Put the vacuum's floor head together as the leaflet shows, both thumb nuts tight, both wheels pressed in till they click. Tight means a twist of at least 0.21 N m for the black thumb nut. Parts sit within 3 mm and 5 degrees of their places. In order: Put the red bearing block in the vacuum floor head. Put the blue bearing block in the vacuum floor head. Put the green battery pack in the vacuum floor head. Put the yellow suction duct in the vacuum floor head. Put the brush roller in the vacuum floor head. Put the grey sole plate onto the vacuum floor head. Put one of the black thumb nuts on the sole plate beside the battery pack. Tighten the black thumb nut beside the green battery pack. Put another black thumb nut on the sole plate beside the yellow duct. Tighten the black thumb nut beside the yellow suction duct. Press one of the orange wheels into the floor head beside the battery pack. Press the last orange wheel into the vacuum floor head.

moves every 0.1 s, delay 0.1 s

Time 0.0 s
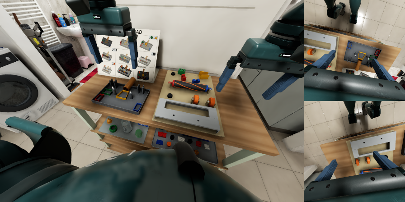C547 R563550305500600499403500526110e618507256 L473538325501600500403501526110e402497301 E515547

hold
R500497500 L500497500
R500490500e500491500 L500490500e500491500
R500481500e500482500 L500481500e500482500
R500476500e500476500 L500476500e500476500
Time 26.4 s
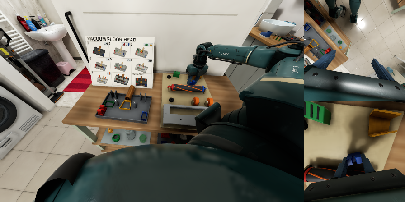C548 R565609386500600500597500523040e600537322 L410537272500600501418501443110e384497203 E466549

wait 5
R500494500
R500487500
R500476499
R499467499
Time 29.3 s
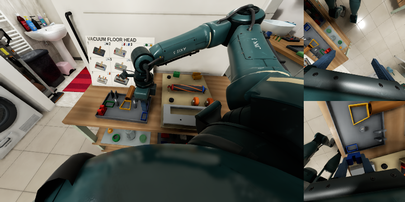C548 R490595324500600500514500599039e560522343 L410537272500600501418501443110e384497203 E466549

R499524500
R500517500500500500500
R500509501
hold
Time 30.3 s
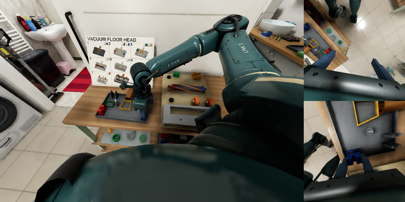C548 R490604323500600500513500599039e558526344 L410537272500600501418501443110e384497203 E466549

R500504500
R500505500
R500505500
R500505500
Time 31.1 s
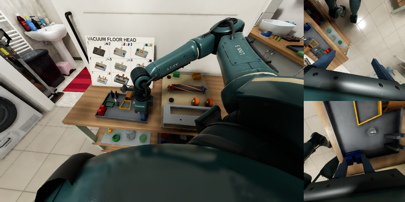C548 R490608323500600500513500599039e557528345 L410537272500600501418501443110e384497203 E466549

R500504500
R500503500e498498500
hold
hold
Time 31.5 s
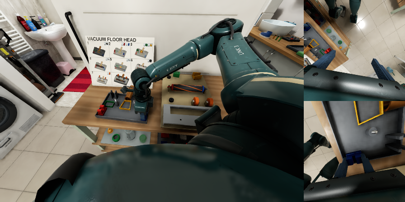C548 R490609323500600500513500599039e557528345 L410537272500600501418501443110e384497203 E466549

hold
R500500500
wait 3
R500500500500500500510
R500500500500500500509
hold
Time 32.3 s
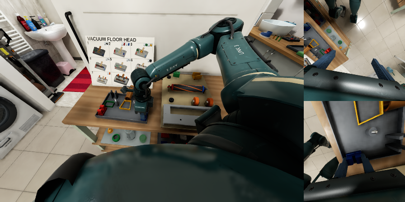C548 R490609323500600500513500599043e557528345 L410537272500600501418501443110e384497203 E466549

hold
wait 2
R500495500
R500487500
R500474500
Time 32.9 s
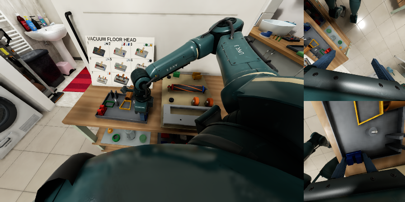C548 R490609323500600500513500599048e557527345 L410537272500600501418501443110e384497202 E466549

R502465502500499500500
R508465512500494500500
R516471525500489500504
R525483539500482499500
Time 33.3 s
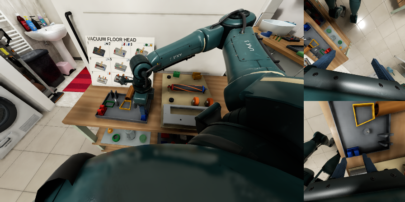C548 R491596325500600500510500599048e562523343 L410537272500600501418501443110e384497203 E466549

R531494549500477499506e536507488
R534500554500475499500e535507487
R535501555500474500503
R535501555501474499500
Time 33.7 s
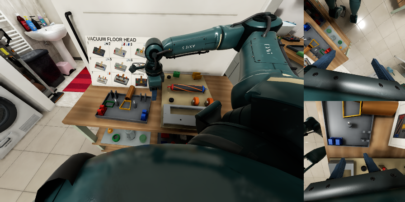C548 R504592347500600499476500597058e579526337 L410537272500600501418501443110e384497202 E466549

R535500555501474499500
R535500555501474499500
R535501555500473500504
R534502555500473500500
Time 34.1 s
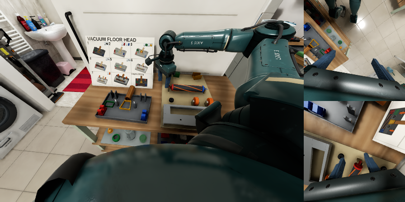C548 R517592367500600500447500585058e584529334 L410537272500600501418501443110e384497202 E466549

R534504555501474499500e495501503
R534507554501474499500e489498506
R533509553501475499500
R529509548501477500500
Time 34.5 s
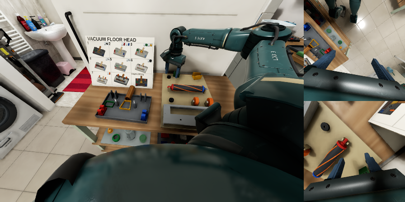C548 R531594390500600499420500560062e582529336 L410537272500600501418501443110e384497203 E466549

R524509540501480500500
R517507529501486500500
R510504518501491499500
R503501509
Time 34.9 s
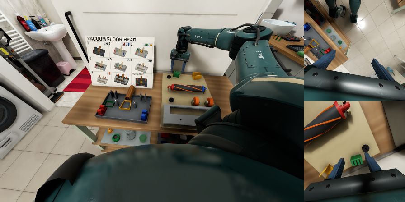C548 R542597406499600499407500536062e575531340 L410537272500600501418501443110e384497202 E466549

R500500503
hold
hold
hold
R500504502500499500500
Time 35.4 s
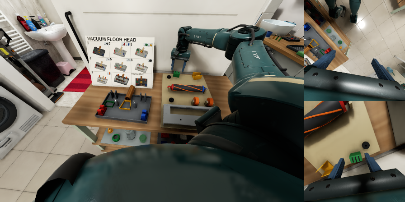C548 R543597409500600500405500532062e573532340 L410537272500600501418501443110e384497203 E466549

R501508504
R502514507500499500500
R503518509500498500500
R502521508
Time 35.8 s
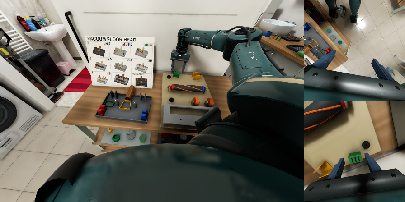C548 R543600410500600500405500531062e571533341 L410537272500600501418501443110e384497203 E466549

R501520505
R501515502
R501510501
R500505500
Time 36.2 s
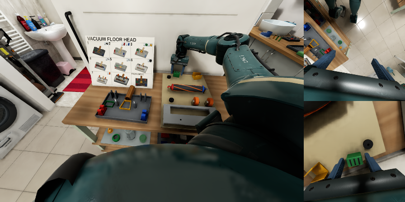C548 R544608412500600500405500530062e567537343 L410537272500600501418501443110e384497202 E466549

R499502500
hold
R500500500500500500474
hold
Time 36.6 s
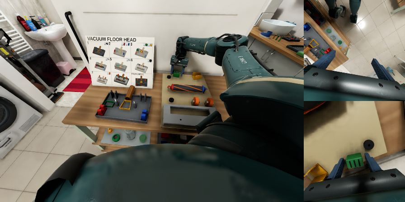C548 R544610412500600500405500530062e567538343 L410537272500600501418501443110e384497203 E466549

hold
hold
hold
hold
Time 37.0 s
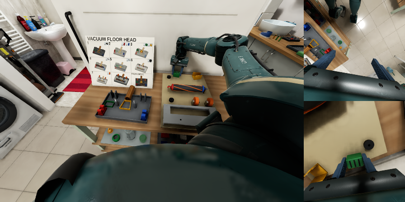C548 R544610412500600500405500530045e567538343 L410537272500600501418501443110e384497203 E466549

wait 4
R500494500
R500486500
R500474500
R499466499
R496462495
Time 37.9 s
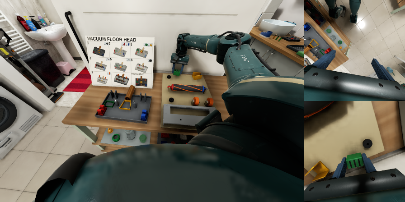C548 R544604412500600500405500530045e568536342 L410537272500600501418501443110e384497202 E466549

R491465488
R480478475e518485491
R468491463
R457498458500499500500
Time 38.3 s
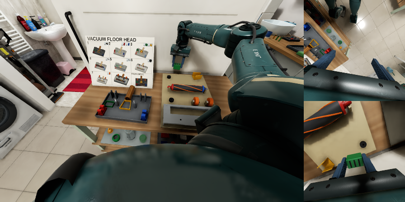C548 R540591407500600500405500530045e573529340 L410537272500600501418501443110e384497203 E466549

R450500461500498501500
R446500464499497501500
R444500466499497500500e481493507
R444500467500497500500e477493508
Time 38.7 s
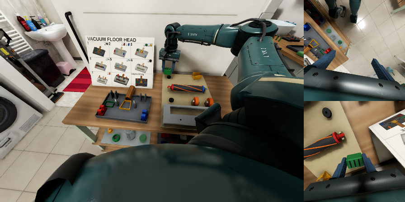C548 R521591391500600500404500527045e575528339 L410537272500600501418501443110e384497203 E466549

R444500468500497500500e471492509
R444500468
R444500468500497501500
R444500467500497501500
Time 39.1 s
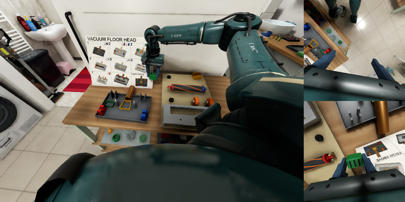C548 R498591377501600500403501524045e563524343 L410537272500600501418501443110e384497203 E466549

R445499467500497501500
R445500467499497500500e455495503
R445500468499497500500e452494500
R444499468500497500500
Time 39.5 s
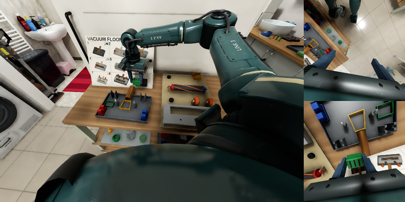C548 R475591363500600500402500520045e546523345 L410537272500600501418501443110e384497203 E466549

R445499468500497501500
R446500468500497501500
R449501470
R458506476500498500500
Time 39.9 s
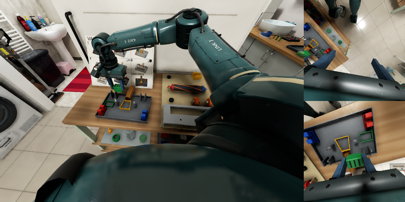C548 R452591350500600500401500515045e525523343 L410537272500600501418501443110e384497203 E466549

R470514483
R485523491
R495528497
R500525500
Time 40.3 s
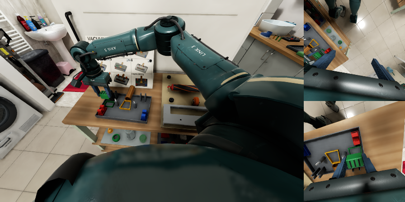C548 R439596342501600500401501514045e512527339 L410537272500600501418501443110e384497203 E466549

R500518501
R500509500
hold
hold
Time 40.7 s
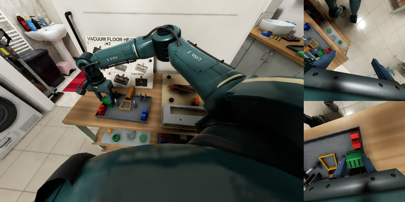C548 R438604342500600500401500514045e511531339 L410537272500600501418501443110e384497202 E466549

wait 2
R500500500
R500501500500499500500
R499503500
R499504500
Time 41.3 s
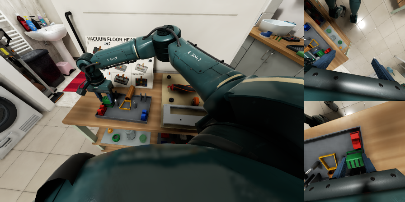C548 R438605342500600500401500513045e511531339 L410537272500600501418501443110e384497203 E466549

R500505500e499498499
R500505500
R500505500
R500505500
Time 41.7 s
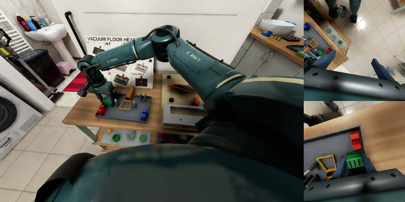C548 R438607342500600500401500513045e510531339 L410537272500600501418501443110e384497203 E466549

R500505500
R500505500
R500505500
R500504500
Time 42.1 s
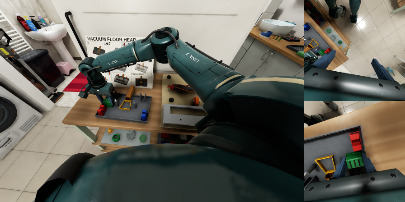C548 R438609342500600500401500513045e510532339 L410537272500600501418501443110e384497203 E466549

R500503500
hold
hold
R500500500500500500510
R499500500500500500508
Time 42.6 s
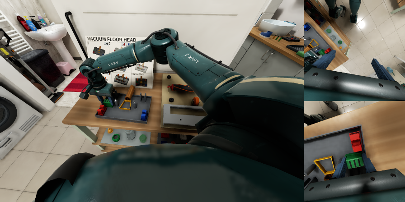C548 R438610342500600500401500513045e510533339 L410537272500600501418501443110e384497203 E466549

hold
hold
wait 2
R500494500
R500486500
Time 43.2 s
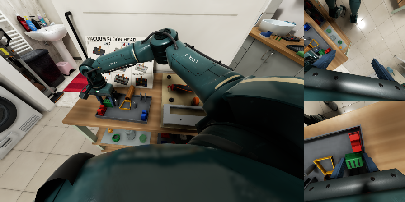C548 R438610342500600500401500513053e510533338 L410537272500600501418501443110e384497203 E466549

R500473500
R502464501
R512463505500503500500
R526469510500506500495
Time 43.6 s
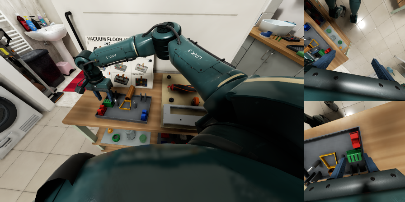C548 R438600342500600500401500513053e511528339 L410537272500600501418501443110e384497203 E466549

R542482518500510500500
R553494523500513500491
R560501525500515500500
R561501525500515500488e556496506
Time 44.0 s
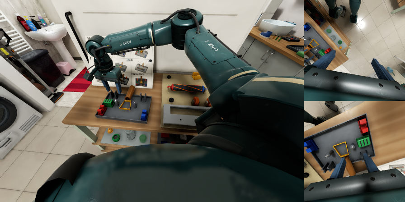C548 R454592349500600500403500526053e527522343 L410537272500600501418501443110e384497203 E466549

R560500525500515500500e555496501
R560500525500515500496e553500498
R561500525499515499500e552504495
R561500525499515499497e551504491
